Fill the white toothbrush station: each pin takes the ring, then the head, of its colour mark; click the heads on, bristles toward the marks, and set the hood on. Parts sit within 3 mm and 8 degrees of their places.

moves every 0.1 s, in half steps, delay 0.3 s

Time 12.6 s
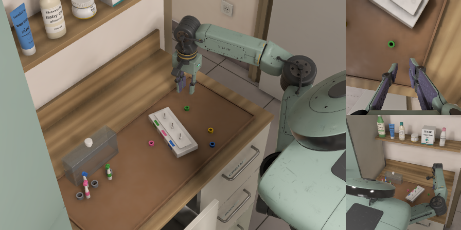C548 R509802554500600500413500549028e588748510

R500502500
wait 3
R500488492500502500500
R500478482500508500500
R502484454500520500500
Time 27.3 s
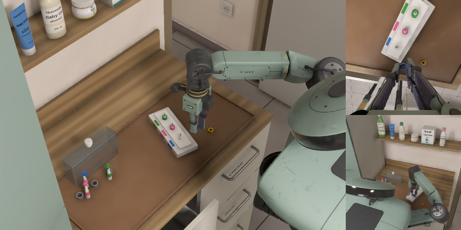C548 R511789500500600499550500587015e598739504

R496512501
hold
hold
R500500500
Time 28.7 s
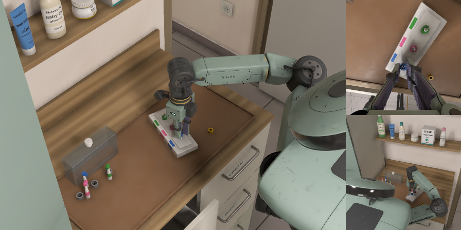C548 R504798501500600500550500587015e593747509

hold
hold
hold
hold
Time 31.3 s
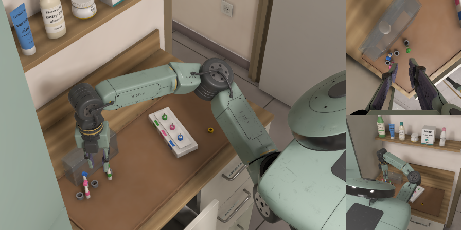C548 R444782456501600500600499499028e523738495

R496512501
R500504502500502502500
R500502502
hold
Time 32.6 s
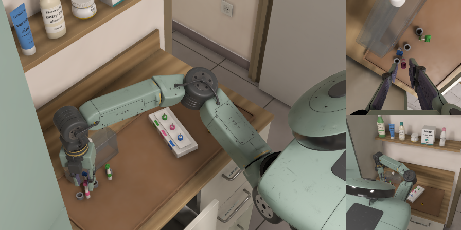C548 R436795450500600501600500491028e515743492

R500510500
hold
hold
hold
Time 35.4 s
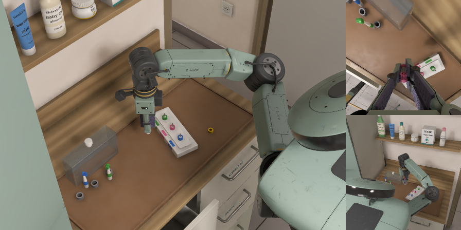C548 R481783495500600500497500600010e566747512

R546528545500474500500e552508494
R524530525500488500500
R509524510
R502510501
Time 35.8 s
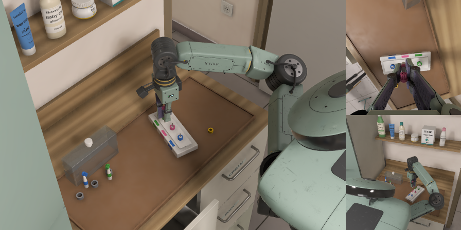C548 R494785508500600500456500590010e581748512

hold
R500500500
hold
hold
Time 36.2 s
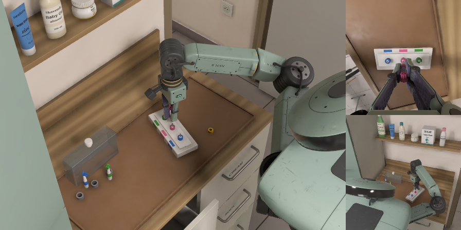C548 R497790511500600500452500588010e585750512

hold
R500508500
R500514500500498500500
R500516500
R500514500
R500516500
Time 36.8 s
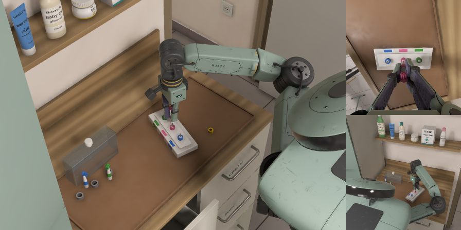C548 R497791511500600500452500588010e585751512

R500516500
R500518500
R500518500
R498524500
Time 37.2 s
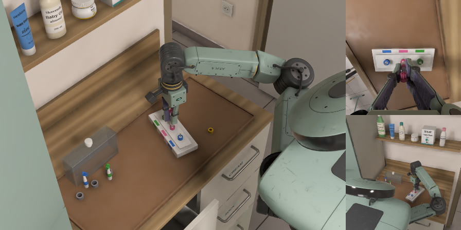C548 R497794511500600500451500587010e586752512

R498528500
R500522500
R500524502
R499526502
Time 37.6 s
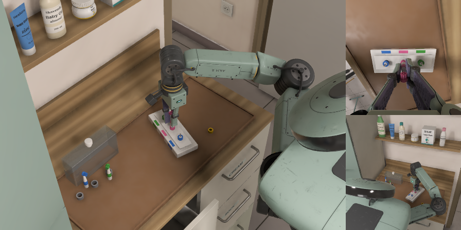C548 R498796511500600500451500587010e586753512

hold
hold
R498514500
R498504500
R500500500
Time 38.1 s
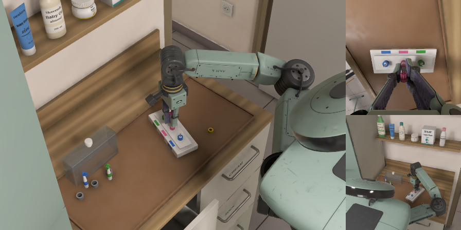C548 R498796511500600500451499587010e586753512

R500498500
hold
hold
R498498500500500500517
hold
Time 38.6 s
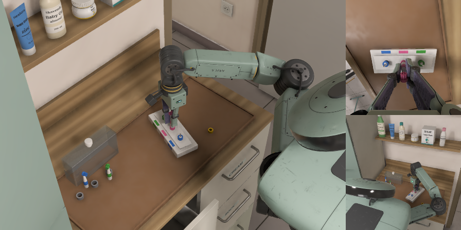C548 R497796511500600500451500587010e586753512

R500498500
hold
hold
hold
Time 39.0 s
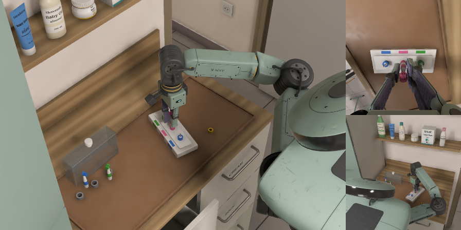C548 R497796511500600500451500587025e586753512

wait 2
R500484500
R500462500
R500428500
R500402500500500500490
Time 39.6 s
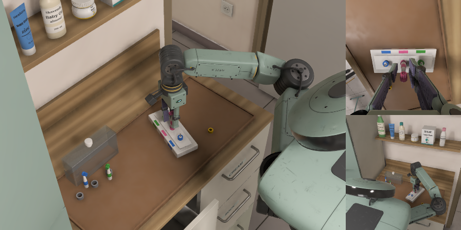C548 R497794511500600500451500587028e586752512

R500382500
R497382497
R482396486500494500500
R464424471500486500500
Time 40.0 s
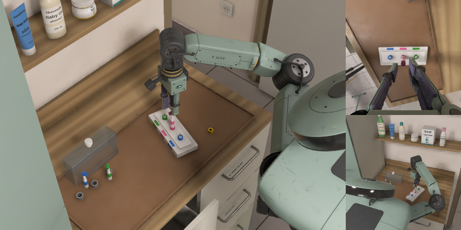C548 R498778511500600500451500587025e584746510

R442452454500466500500
R427476441500446498500
R424492440500432500500
R429498443500428500500
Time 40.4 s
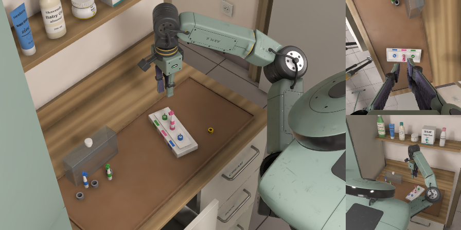C548 R490756505500600500440500580018e572734506

R434500446500428500500
R434502448500430500500
R434504448500428500500e429504486
R434504448500426502500e432500481
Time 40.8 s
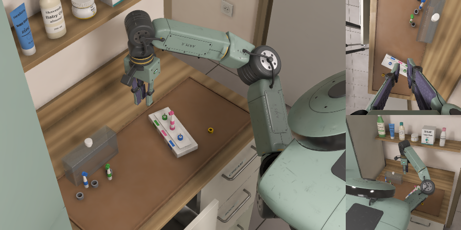C548 R476755494500600500411500545018e558735506

R434506446500426502500e431504477
R434510446500426500500e432508475
R437514449500428500500
R437518449499430502500
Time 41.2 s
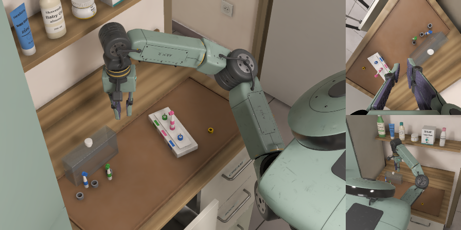C548 R462756482500600500400500491018e542736503

R437524449499430502500
R439532451500428500500e445508468
R441548450500430500500e454506470
R444566456500438502500e456524480
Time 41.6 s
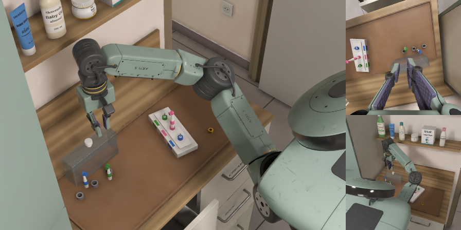C548 R448759471500600500420500440018e526738497

R460586470500458502500
R480596484500478502500
R495580495
R500556500
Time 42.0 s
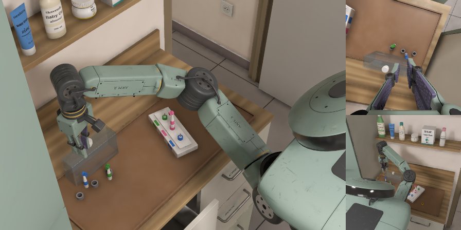C548 R435771461501600500457500410018e514742491

R500532500498500500500
R500514500
R500502500
hold
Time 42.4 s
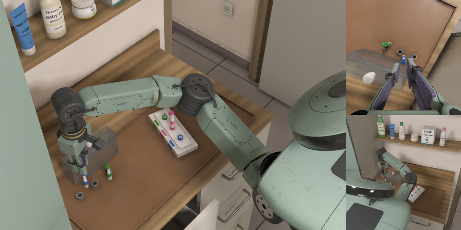C548 R434787459500600500462500407018e513750494

hold
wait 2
R500516502e507492503
R500536502500498500500e509490504
R500554502e508506508
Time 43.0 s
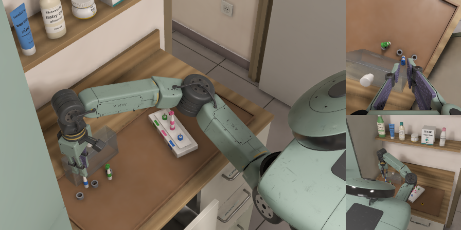C548 R434788459500600500462500407018e513752494

R500564500
R500560500
R500540500
R500522500
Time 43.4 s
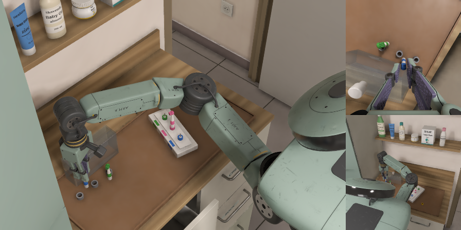C548 R434799460500600500463500407018e515753496

R500510500
hold
hold
R500498500500500500482
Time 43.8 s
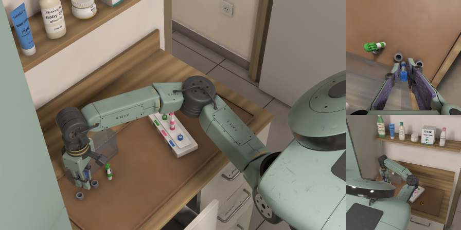C548 R434805460500600500463500407018e515756497

hold
R500500500
hold
hold
hold
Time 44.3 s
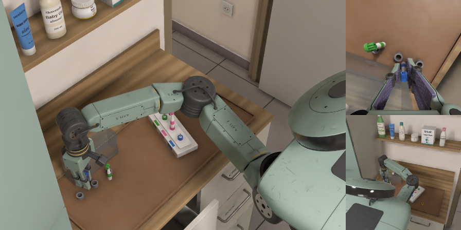C548 R434805460500600500463500407013e515756497

hold
hold
R500486500
R500466500
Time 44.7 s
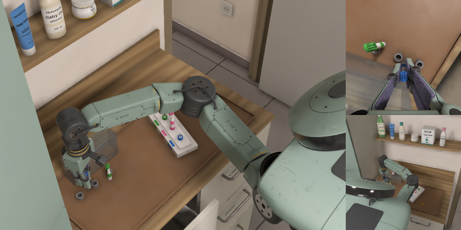C548 R434805460500600500463500407011e515756497

R500436500
R502414500
R511414504500502500500
R524426513502508500500
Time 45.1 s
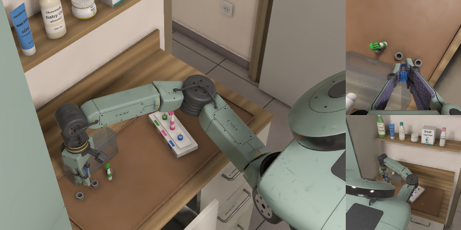C548 R434797460500600500463500407011e515752496

R548450530500526500500
R570470543500546500500
R574486544500560498500
R569492539500566498500
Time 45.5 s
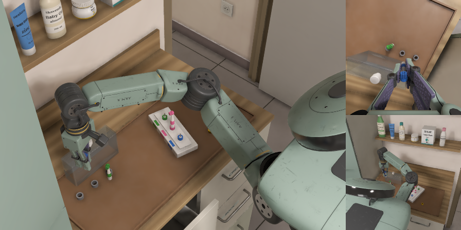C548 R437782462500600500459500409011e517746494

R565496538500570498500
R562498537500570498500
R564498536500568500500
R564500536500568500500
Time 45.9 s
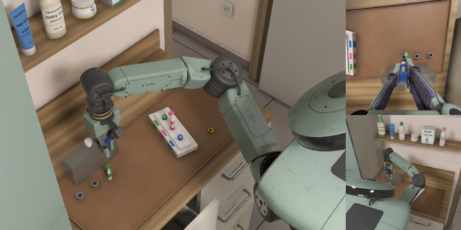C548 R453779471500600501423500437011e532741502

R562502537498568499500
R562502537498568499500e567504515
R562502537500570500500e567508513
R562502537502568500500
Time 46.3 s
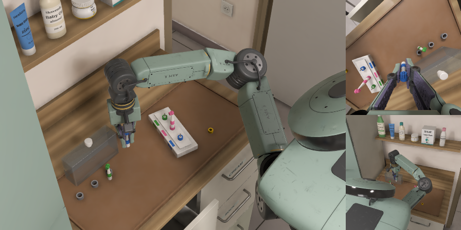C548 R467779479500600500401500484011e549738506

R564504536500568498500
R564506536500568498500e570500500
R565508538500570500500e567518505
R563512539500566500500
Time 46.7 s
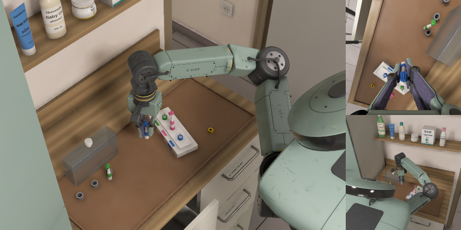C548 R482779488500600500409500542011e569736508

R567520540500560500500
R566530538500548498500
R550536527500528498500
R526538514500512500500
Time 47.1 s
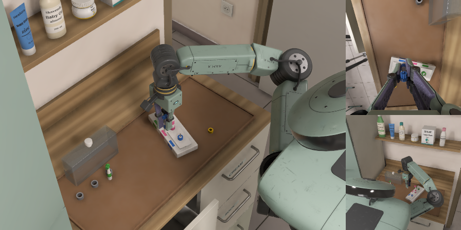C548 R497782497499600500440500580011e585739507

R510526506
R502512501
hold
hold
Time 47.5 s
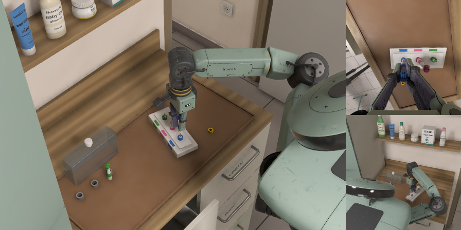C548 R504790501500600500452500588011e593742506

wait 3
R500508500
R500514500500502500500
R500516500
R500514500
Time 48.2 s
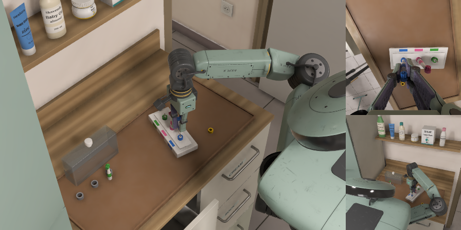C548 R504790501500600500451500587011e593742507

R500514500
R500516500
R500520500
R500520500
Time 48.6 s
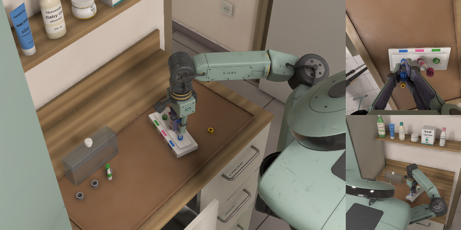C548 R504793500500600500452500588011e593743507

R500524500
R498528500
R500524500
R500526500
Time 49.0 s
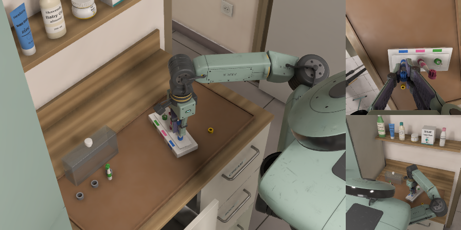C548 R504795500499600500452499588010e594744507

hold
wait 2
R500514500
R500504500
R500500500
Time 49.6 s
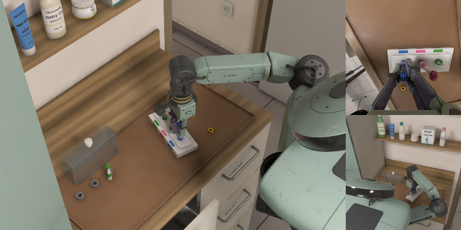C548 R504796500499600500452499588010e594744508

R500498500
hold
hold
R500498500500500500517
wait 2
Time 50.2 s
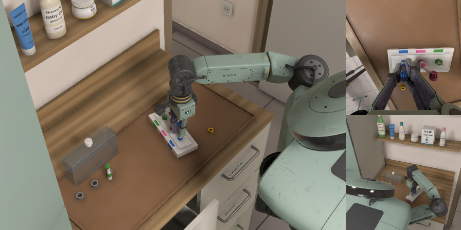C548 R504796500500600500452500588010e594744507

hold
hold
hold
hold
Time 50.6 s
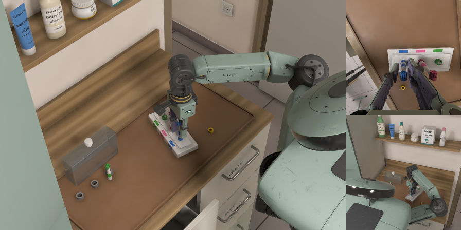C548 R504795500500600500452500588026e594744507

hold
R500482500
R500462500
R500434500
R495416497
R471428482500492498500
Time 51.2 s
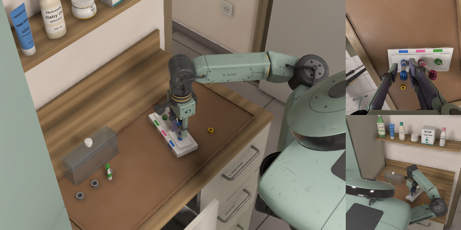C548 R504794500500600500452500588028e594744507

R440450465500482498500
R411470447500462500500
R397486436500446500500
R391496431500440500500
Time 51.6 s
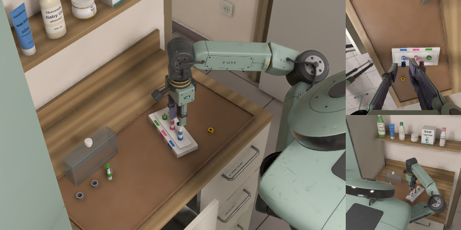C548 R502778499500600500450500587028e589737505

R389502430500438502500
R391510431500438502500
R392520433500438502500
R404536441500448502500
